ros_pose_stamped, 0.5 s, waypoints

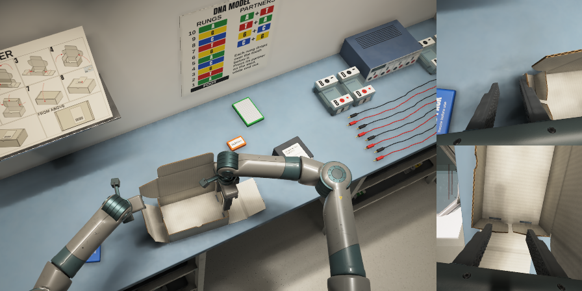R 637 -75 84, 1 0 -100, 100 -1 1, 66. L 683 249 115, 37 -18 -91, 1 -98 20, 39. Base. Camera -51 261 1685, 48 -21 -85, -32 -94 5
right_pose: {position: {x: 0.6367, y: -0.0750, z: 0.0843}, orientation: {x: 0.710, y: 0.704, z: 0.002, w: 0.002}}
right_gripper: {position: 0.0662}
left_pose: {position: {x: 0.6826, y: 0.2492, z: 0.1151}, orientation: {x: 0.977, y: 0.026, z: 0.187, w: 0.100}}
left_gripper: {position: 0.0393}
base: {forward: 0.0000, left: 0.0000, turn_left: 0.000}

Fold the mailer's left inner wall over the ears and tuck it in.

right_pose: {position: {x: 0.6364, y: -0.0755, z: 0.0798}, orientation: {x: 0.710, y: 0.704, z: -0.002, w: 0.001}}
right_gripper: {position: 0.0665}
left_pose: {position: {x: 0.6862, y: 0.1595, z: 0.1097}, orientation: {x: 0.949, y: 0.052, z: 0.262, w: 0.165}}
left_gripper: {position: 0.0458}
base: {forward: 0.0000, left: -0.0005, turn_left: 0.000}
